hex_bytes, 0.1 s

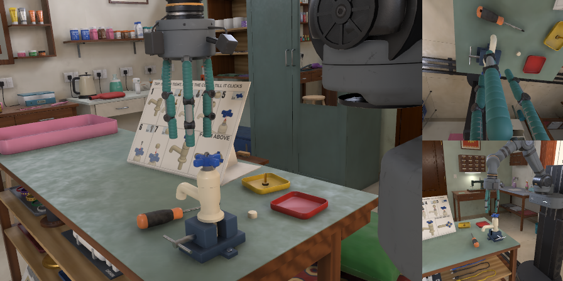R -47 150 678, -3 100 4, -5 -4 100, 58. Base. Camera 365, -1 24 97, 100 6 0

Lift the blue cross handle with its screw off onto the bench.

7AE7D582C80E7FD85B8CE800800800
